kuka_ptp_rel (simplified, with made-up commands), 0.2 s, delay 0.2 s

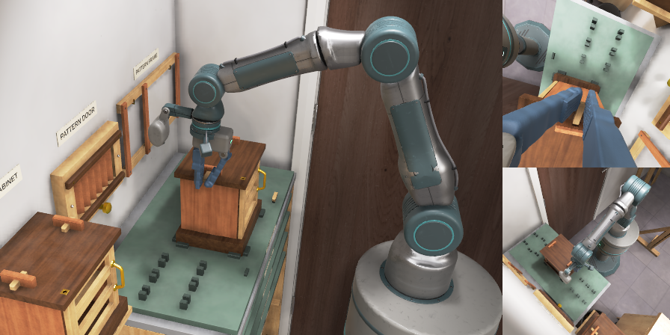R joints -28 17 98 0 62 91, 503 245 242, 6 2 -100, 89 44 6, 9. Torso joints 158. Base. Camera -259 1067 967, 51 -68 -52, -78 -62 5

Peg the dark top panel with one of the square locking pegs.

PTP_REL {A1 0.40, A2 0.00, A3 -0.08, A4 0.03, A5 0.08, A6 -0.42}
GRIP(0.5)
